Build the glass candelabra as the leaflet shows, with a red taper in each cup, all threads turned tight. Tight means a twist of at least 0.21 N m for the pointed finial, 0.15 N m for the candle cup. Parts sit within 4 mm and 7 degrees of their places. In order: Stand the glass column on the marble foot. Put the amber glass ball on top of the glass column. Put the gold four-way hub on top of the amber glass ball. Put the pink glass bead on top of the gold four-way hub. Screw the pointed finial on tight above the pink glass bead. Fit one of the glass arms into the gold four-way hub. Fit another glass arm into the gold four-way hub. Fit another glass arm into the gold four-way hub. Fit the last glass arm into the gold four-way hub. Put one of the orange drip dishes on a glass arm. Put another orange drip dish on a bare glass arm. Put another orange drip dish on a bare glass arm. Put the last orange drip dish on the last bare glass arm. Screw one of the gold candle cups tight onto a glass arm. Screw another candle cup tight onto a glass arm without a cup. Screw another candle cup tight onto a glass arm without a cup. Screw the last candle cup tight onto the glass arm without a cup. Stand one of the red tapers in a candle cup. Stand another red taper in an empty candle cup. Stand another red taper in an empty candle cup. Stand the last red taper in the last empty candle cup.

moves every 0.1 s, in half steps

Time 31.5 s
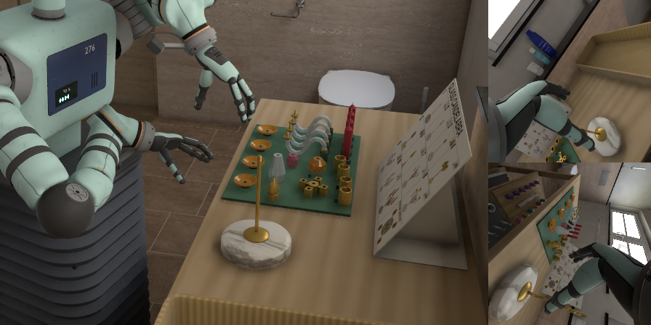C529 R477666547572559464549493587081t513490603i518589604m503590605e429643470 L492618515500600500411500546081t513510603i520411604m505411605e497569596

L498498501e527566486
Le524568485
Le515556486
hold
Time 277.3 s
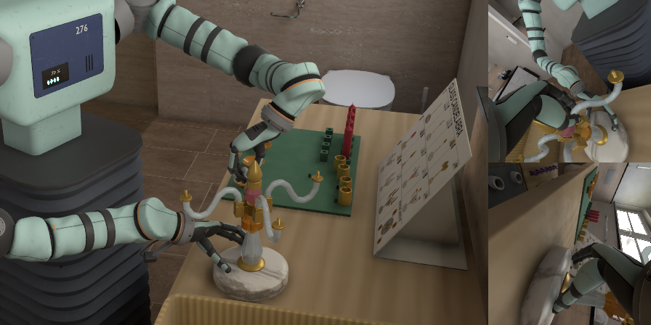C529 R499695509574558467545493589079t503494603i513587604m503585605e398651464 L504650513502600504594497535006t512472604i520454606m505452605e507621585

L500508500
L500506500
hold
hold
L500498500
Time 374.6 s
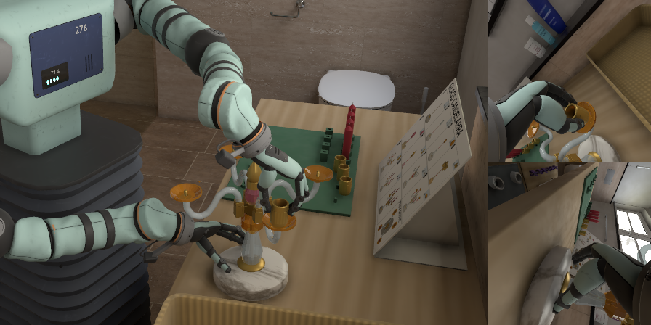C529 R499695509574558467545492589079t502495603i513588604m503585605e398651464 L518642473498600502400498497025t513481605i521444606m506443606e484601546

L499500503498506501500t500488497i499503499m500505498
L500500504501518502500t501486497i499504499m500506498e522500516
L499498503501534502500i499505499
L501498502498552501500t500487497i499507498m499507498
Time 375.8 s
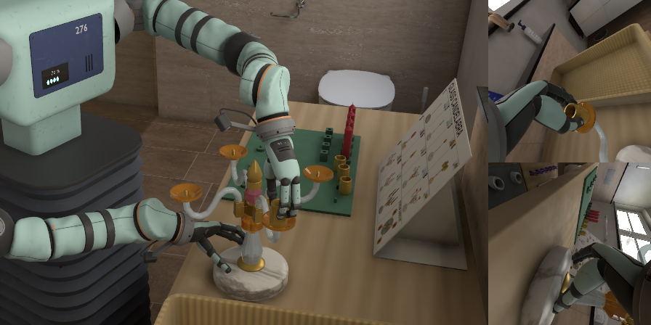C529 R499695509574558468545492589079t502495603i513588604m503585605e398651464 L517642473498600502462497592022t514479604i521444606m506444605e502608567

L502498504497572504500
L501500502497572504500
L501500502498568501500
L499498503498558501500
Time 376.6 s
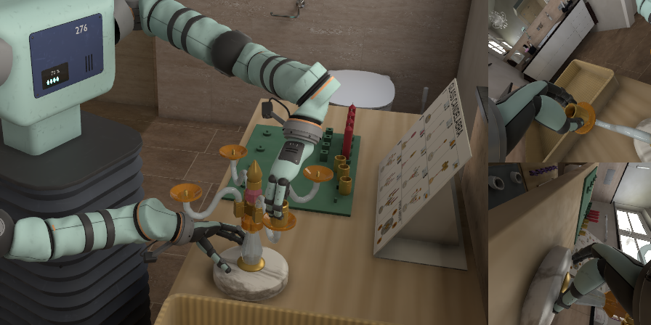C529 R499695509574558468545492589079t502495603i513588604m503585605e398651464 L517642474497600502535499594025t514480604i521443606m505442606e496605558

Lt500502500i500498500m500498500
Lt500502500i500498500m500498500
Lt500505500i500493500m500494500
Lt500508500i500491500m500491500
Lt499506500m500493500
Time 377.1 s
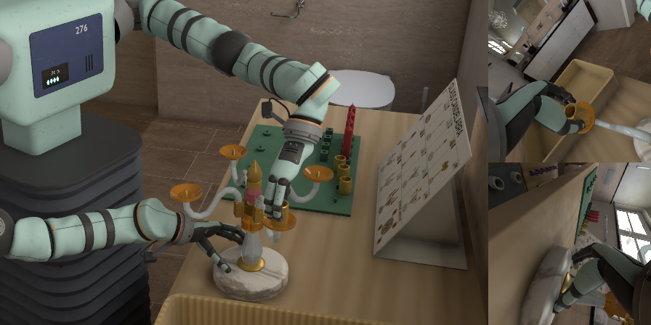C529 R499695509574558468545492589079t502495603i513588604m503585605e398651464 L517642474498600502535499594036t514485604i521436606m505436606e496605558

Lt499504500i499496500
hold
hold
hold
L500500500502488499500
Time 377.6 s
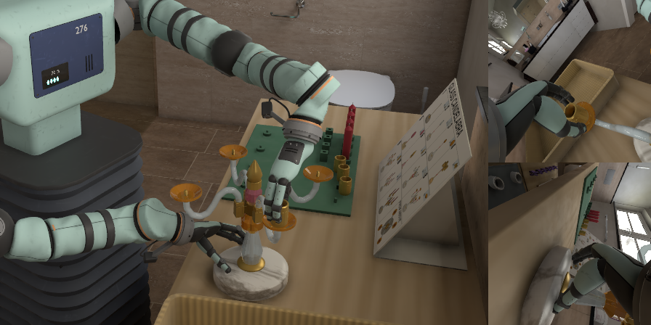C529 R499695509574558468545492589079t502495603i513588604m503585605e398651464 L517642474498600502533499594044t513489604i520432606m505432606e496605558

L500500500502468499500
L501498502501436497500
L499498503501410497500
L499498503502400499500
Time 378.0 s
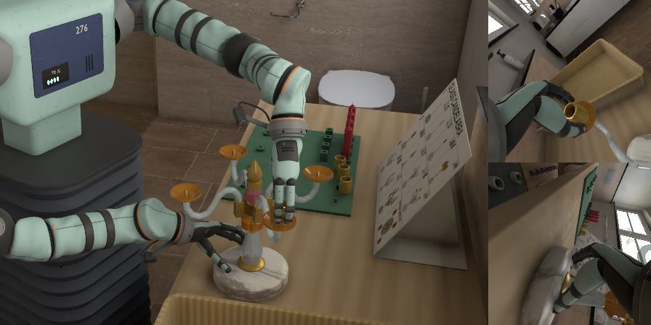C529 R499695509574558467545492589079t502494603i513588604m503585605e398651464 L517642474499600503481497598044t513489604i520432606m505432606e501608566

L498498501502396499500
L499498498501394497500
L499498498501394497500t500496500i500503500m500504500e473474456
L502498499501394497500t500494500i500505500m500506500
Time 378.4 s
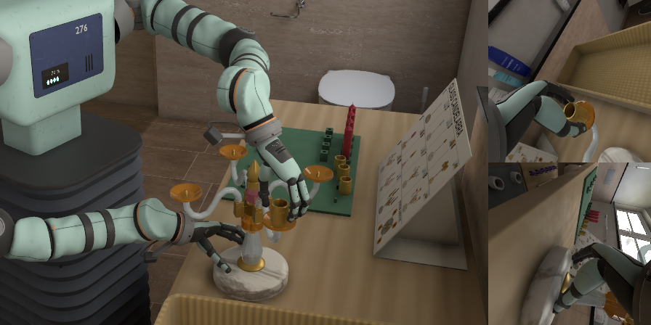C529 R499695509574558468545492589079t502494603i513588604m503585605e398651464 L517642473498600502416497554040t513487604i520434606m505434606e499604562

L502496499503398496500i500505500
L498496501503414496500t500495500i500506500m500506500
L496498502503436496500t500496500i500506500m500506500
L499498503502466499500t500496500i500506500m500506500
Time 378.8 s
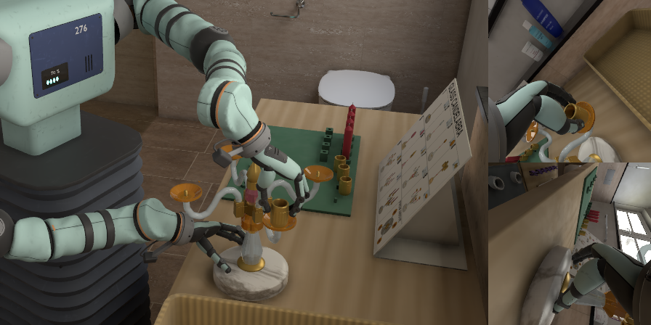C529 R499695509574558468545492589079t502495603i513588604m503585605e398651464 L517642473499600502400499500028t513481605i520441606m505441606e486600548

Lt500496500i500507500m500506500
Lt500501500i500507500m500501500
Lt500499500i500502500m500502499
L499500503t500491498i499503498m500505498
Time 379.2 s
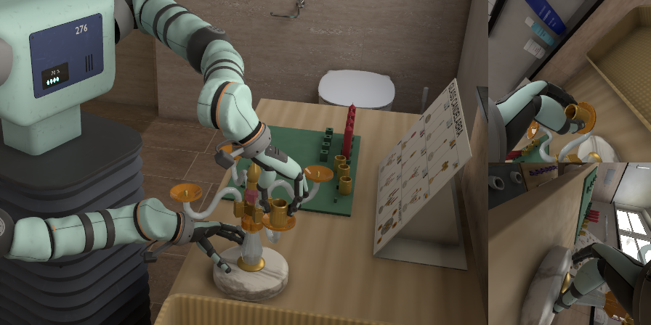C529 R499695509574558467545492589079t502495603i513588604m503585605e398651464 L518642473498600502400498499025t513482605i520445606m506444606e485600547

L499500503500504500500t501484496i499505497m500507497
L499500503500518500500i499506498
L499498503499534503500m499507498
L502498504499552503500i499507498m499508497
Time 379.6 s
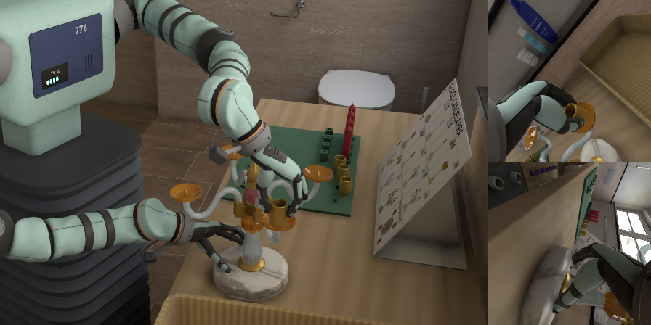C529 R499695509574558467545492589079t502495603i513588604m503585605e398651464 L517642473498600502402498517023t514480604i520445605m505444605e489601550

L502498504499564503500t500484496i499509498
L501498502499570503500t500483495m500509496e545510553
L499498503497572504500t500482495
L499498503497572504500m500509497
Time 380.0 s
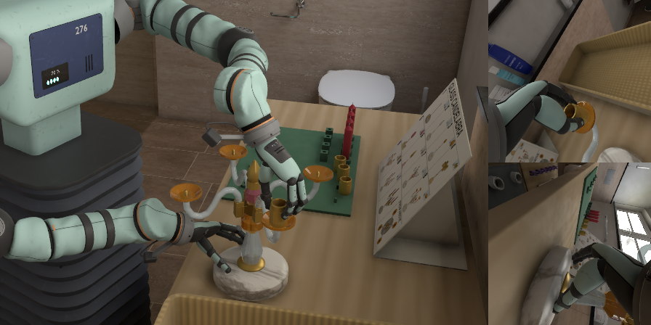C529 R499695509574558468545492589079t502495603i513588604m503585605e398651464 L517642473498600503424497565022t514480604i520445606m505444605e499604561

L502498504499572503500
L502498504499572503500
L501498502497572504500
L501498502497572504500
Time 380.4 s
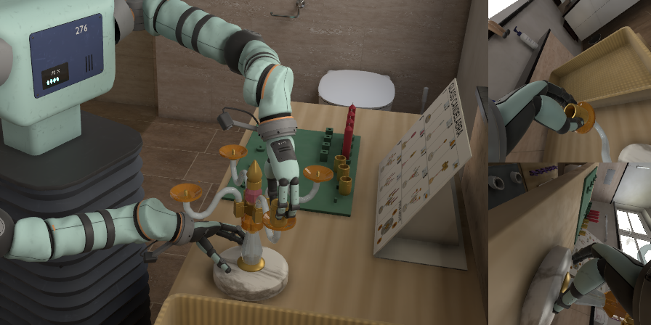C529 R499695509574558467545492589079t502495603i513588604m503585605e398651464 L517642473499600503469497595022t514479604i520445606m505444605e502607567

L501498502497572504500
L501498502499572503500
L501498502498568501500
L499498503498558501500
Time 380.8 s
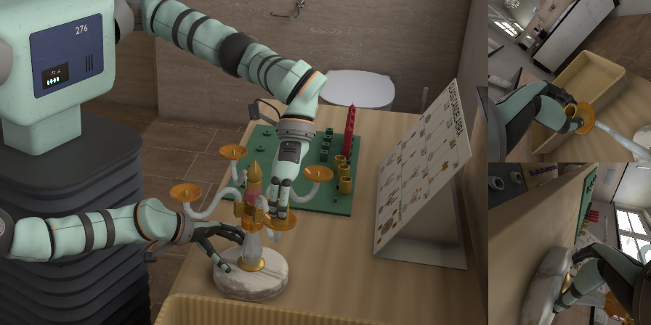C529 R499695509574558468545492589079t502495603i513588604m503585605e398651464 L517642473498600502521498598022t514479604i520445606m505444606e499607563

L499498503498544501500t499487497i499507498m500507498
L499498503500524500500t500496499i500502499m500503499
Lt500501500i500499500m500499500
L501498502i500499500m500499500
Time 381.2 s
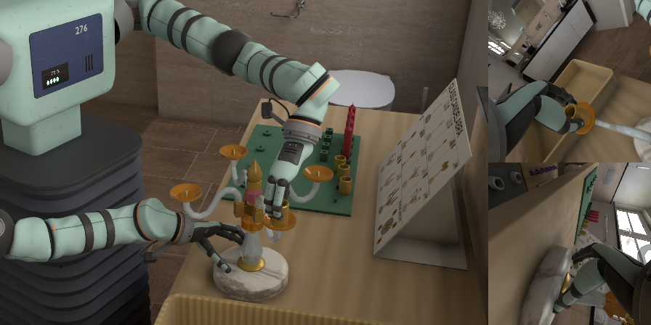C529 R499695509574558468545492589079t502495603i513588604m503585605e398651464 L517642473498600502536498593025t513481604i521443606m506443606e496604558

L501498502500500500500t500502500i500498500m500498500
Lt500502500i500498500m500498500
Lt500506500i500493500m500494500
Lt500508500i500490500m500491500
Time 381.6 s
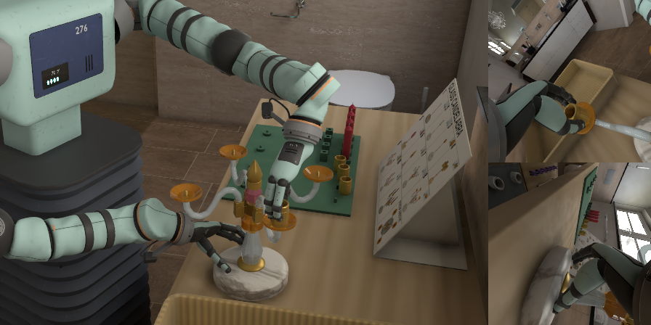C529 R499695509574558468545492589079t502495603i513588604m503585605e398651464 L517642473498600502536498593034t513485604i521439606m506438606e496604557

Lt500506500m500493499
hold
Lt499501500i499499500
hold
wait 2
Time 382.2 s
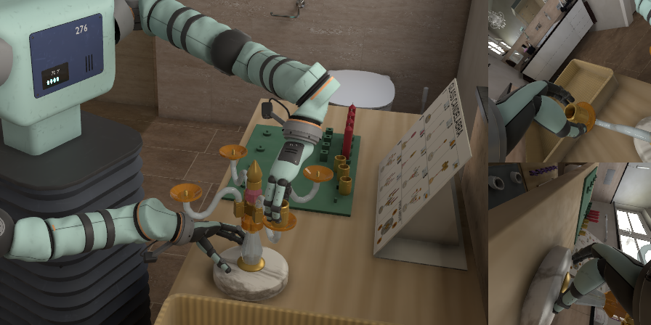C529 R499695509574558468545492589079t502495603i513588604m503585605e398651464 L517642473498600502536498593044t513489604i520433606m506433605e496604557

L501498502500486500500
L501498502502468499500
L502500504502438499500
L500500504502410499500
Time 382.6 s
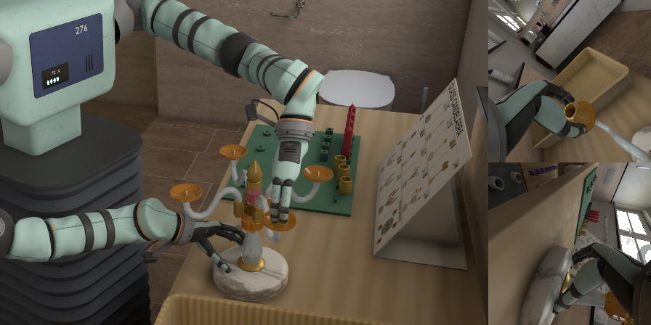C529 R499695509574558468545492589079t502495603i513588604m503585605e398651464 L518643474498600503501497600044t513489604i520433606m506433605e500607563

L497498504502398499500
L497498499501396497500
L499498498501394497500
L500498500501394497500t500497500i500503500m500502500e475472455
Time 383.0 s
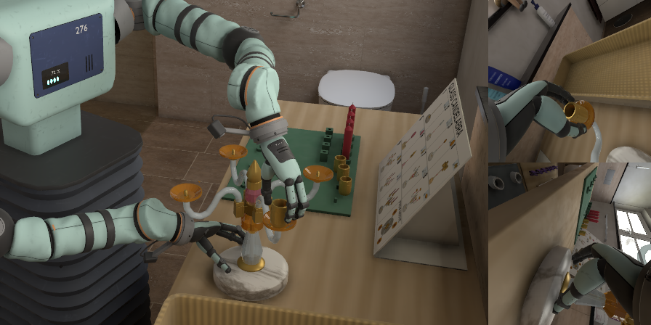C529 R499695509574558468545492589079t502494603i513588604m503585605e398651464 L517643474497600503429496570044t513489604i520433606m506433605e501605565

L500498500501394497500t500494500i500505500m500505500
L502496499503398496500i500505499
L500496500504414498500t500495500i500506499m500505500
L499498503504436498500t500496500i500505500m500505500
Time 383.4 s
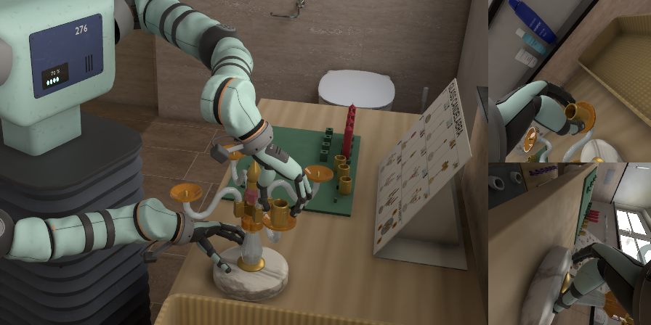C529 R499695509574558468545492589079t502495603i513588604m503585605e398651464 L518642473497600502400497509032t513483605i520439605m506439605e490600551

L497500504502464499500t500496500m500505500
Lt500496500i500504500m500505500
Lt500496500i500505500m500505500
L502498504500502500500t500500499i500501500m499500500
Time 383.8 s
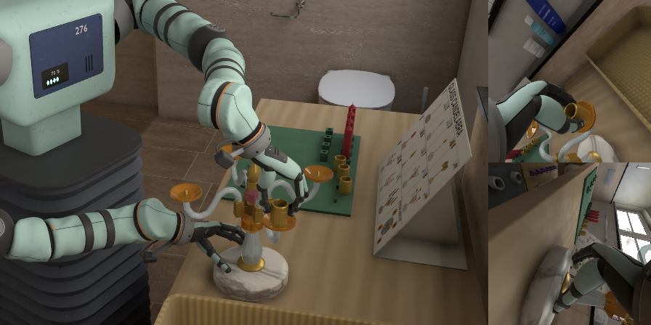C529 R499695509574558467545492589079t502495603i513588604m503585605e398651464 L517642473498600502400498499025t513481605i520443606m506443605e485599547

Lt500493498i500503499m500502499
L499498503500504500500t501486497i499505498m500505498
L499498503501518502500t502481495i499508497m500508497
L501498502501534502500t502483496i499508498
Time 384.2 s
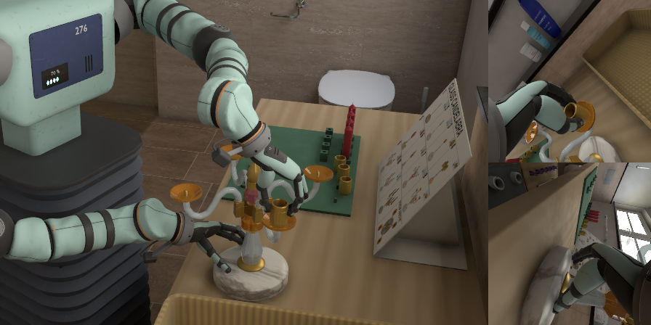C529 R499695508574558468545492589079t502495603i513588604m503585605e398651464 L517642473498600503400498509023t513479604i520443605m505443605e487600549

L501498502498552501500i499509498m499508497
L501498502498564501500
L502498504499570503500t501483495e546508551
L501498502497572504500t500483495
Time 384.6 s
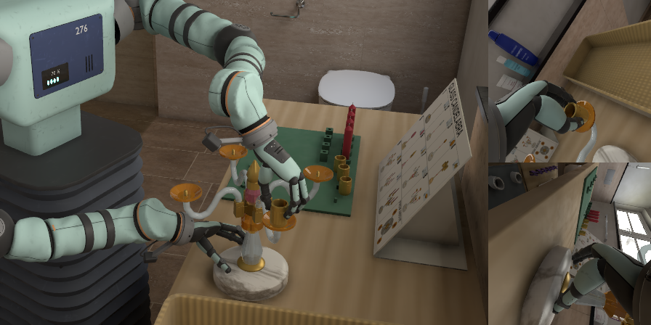C529 R499695509574558468545492589079t502495603i513588604m503585605e398651464 L517642473498600503416497554022t514479604i520443605m504444605e497602559

L501498502497572504500
L501498502497572504500
L501498502497572504500
L501498502499572503500
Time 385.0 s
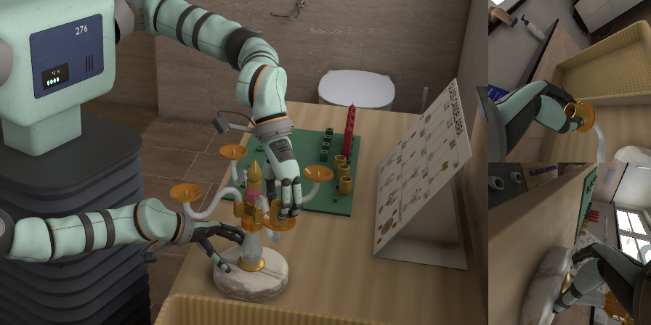C529 R499695509574558468545492589079t502495603i513588604m503585605e398651464 L517642474498600503457497590022t514478604i520443605m504444605e503605566

L501498502499572503500
L501498502497572504500t499484495
L501498502497572504500
L501498502498568501500
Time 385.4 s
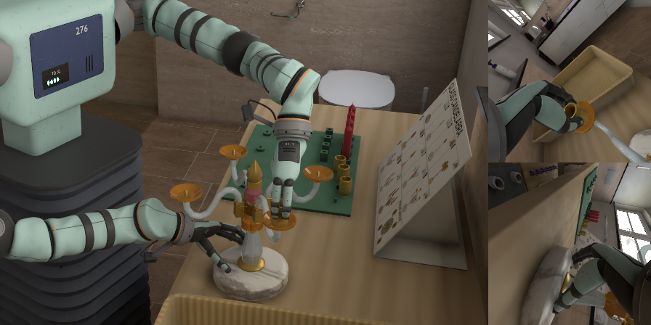C529 R499695509574558467545492589079t502495603i513588604m503585605e398651464 L517642474498600503510497599022t513478604i520443605m504444605e501607565

L498498501498556501500
L498498501498544501500t499488497i499507498m501506498
L499498503500524500500t500496499i500502499m500502499
L499498503500508500500t500501500i500499500m500499500
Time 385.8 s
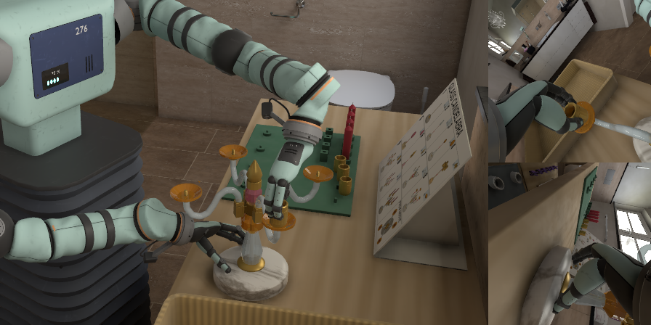C529 R499695509574558468545492589079t502495603i513588604m503585605e398651464 L517642474498600503536498593024t513479604i520442605m505443605e496604558

Lt500501500i500499500
Lt500502500i500498500m500498500
Lt500502500i500498500m500498500
L501498502t500506500i500494500m500494500
Lt500508500i500492500m500492500
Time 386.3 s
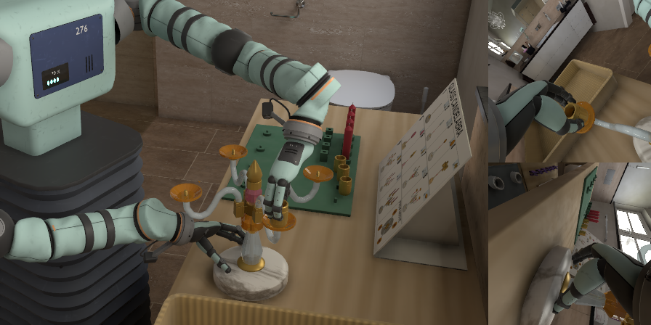C529 R499695509574558468545492589079t502495603i513588604m503585605e398651464 L517642474498600502536499593030t513482604i520439605m505439605e496604558

hold
Lm501496500
hold
hold
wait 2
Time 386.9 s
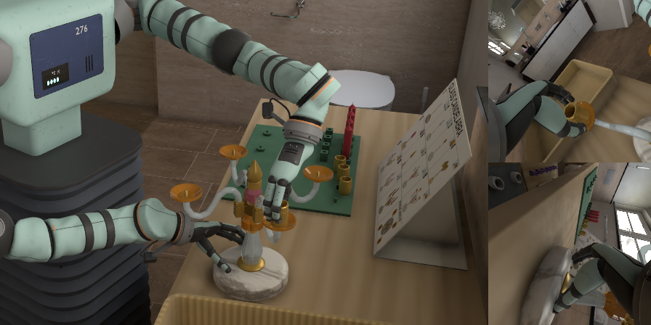C529 R499695509574558468545492589079t502495603i513588604m503585605e398651464 L517642474498600502536498593044t513489604i520432605m505433605e496604557

L499498503502486499500
L499498503501468497500
L501498502501438497500
L501498502501410497500
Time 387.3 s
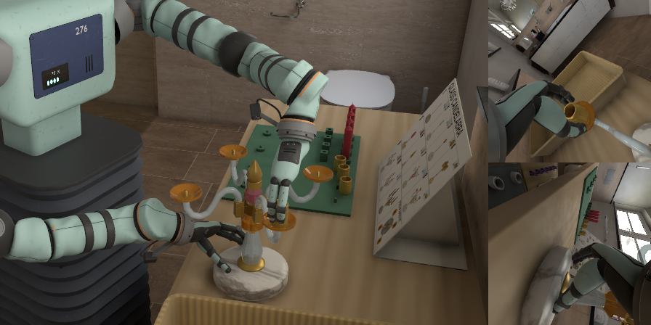C529 R499695509574558468545492589079t502495603i513588604m503585605e398651464 L517642474499600503510497599044t513489604i520432605m506433605e500607564

L498498501501398497500
L498500501499396498500
L499498498499394498500
L500496500502394499500t500497500i500503500m500503500e472470454
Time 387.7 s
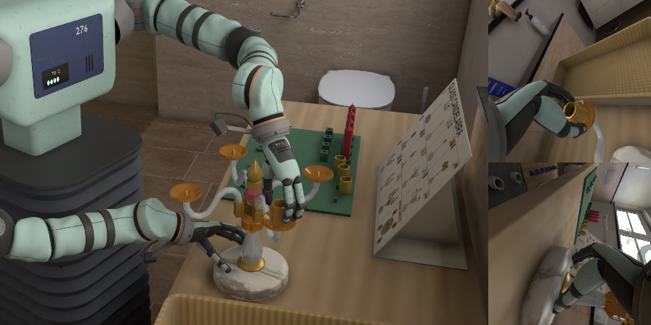C529 R499695509574558468545492589079t502494603i513588604m503585605e398651464 L517643474498600502437497577044t513489604i520432605m506433605e502604565

L500498500502394499500t500495500i500505500m500505500
L500498500503398496500
L500496500503414496500t500495500i500505500m500505500
L498496501503436496500i500505500m500505500
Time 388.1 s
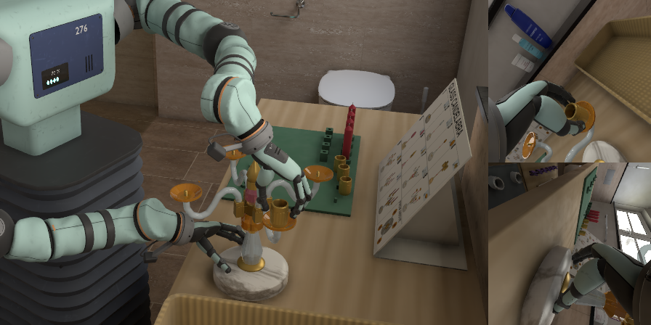C529 R499695509574558468545492589079t502495603i513588604m503585605e398651464 L517642473498600502401498515034t513484604i520438605m506438605e491599551

L497498504502466499500t499497500i500505500m500505500
Lt499497500i500505500m500505500
Lt500496500i500505500m500505500
Li500505500m499500500
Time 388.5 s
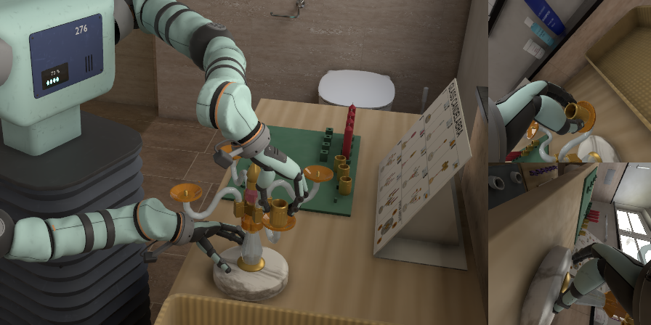C529 R499695509574558467545493589079t502495603i513588604m503585605e398651464 L517642474498600502400498500026t513481604i521443605m506443605e486598547

Li499501500m500501500
L501498502500504500500t500491498i499504499m500504498
L501498502500518500500t501485496i498507498m500507497
L499498503500534500500t501488497i499506498m500506498
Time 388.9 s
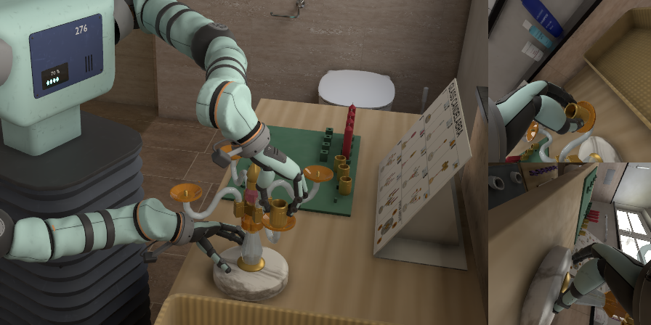C529 R499695508574558468545492589079t502495603i513588604m503585605e398651464 L517642473499600502400499506023t513480604i520444606m505444605e488599549

L501498502499552503500t501487497i499507498m500507498
L501498502499564503500t500486497i499508498
L502498504499570503500t500484496i499509498m500508498e546508551
L501498502499572503500t501483495i499510497m500509497
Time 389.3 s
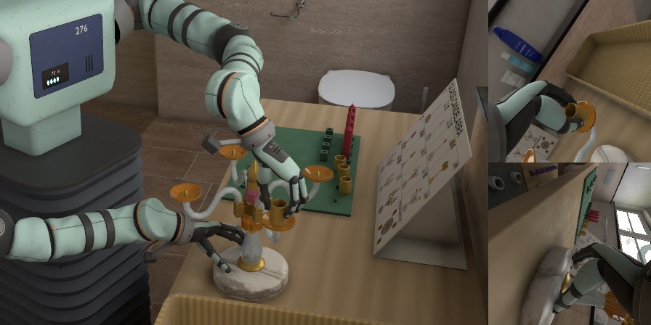C529 R499695509574558468545492589079t502495603i513588604m503585605e398651464 L517642473499600503413498549023t513479604i520444605m505444605e498601559

L501498502497572504500
L499498503497572504500
L499498503499572503500
L501500502499572503500
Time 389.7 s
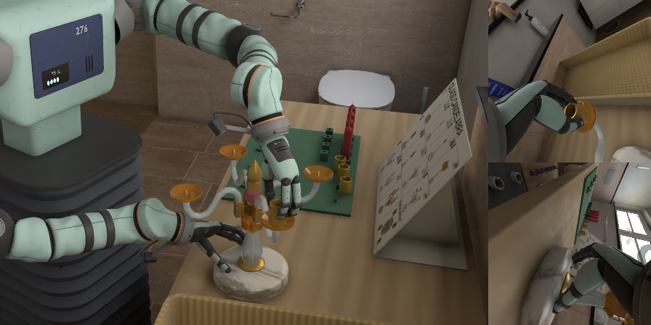C529 R499695509574558467545492589079t502495603i513588604m503585605e398651464 L517642473499600503451497587022t513479604i521444605m506444605e503604566

L502500504497572504500
L502500504497570504500
L502500504499570503500
L501500502499570503500
